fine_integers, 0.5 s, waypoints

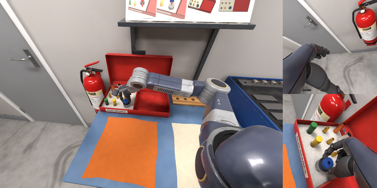R 537 -126 917, 0 0 -100, 97 25 0, 4, tips 1 34 124, 30 61 125, 7 45 69, -10 41 62, -22 40 56. L 495 321 1177, 0 0 -100, -100 0 0, 96, tips 15 12 123, 21 -106 124, 4 -106 125, -13 -107 122, -28 -104 102. Base. Head -24 42. Camera 110 -33 1357, 68 -30 -67, -41 -91 0
53685,-12592,91703,19203,24847,-39,360,51,3435,12450,2984,6072,12540,661,4519,6915,-952,4134,6210,-2156,4045,5569,49463,32062,117722,22195,-22190,-22,9600,1505,1199,12309,2109,-10566,12423,400,-10620,12530,-1254,-10690,12154,-2814,-10437,10222,0,0,0,-4177,7345

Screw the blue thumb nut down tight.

53657,-12619,91688,19208,24842,-46,0,1456,3826,12229,1851,5574,12284,660,4515,6833,-958,4131,6225,-2117,4049,5528,49436,32047,117739,22203,-22199,-31,9600,1505,1199,12309,2109,-10566,12423,400,-10620,12530,-1254,-10690,12154,-2814,-10437,10222,17,1,1,-4171,7348
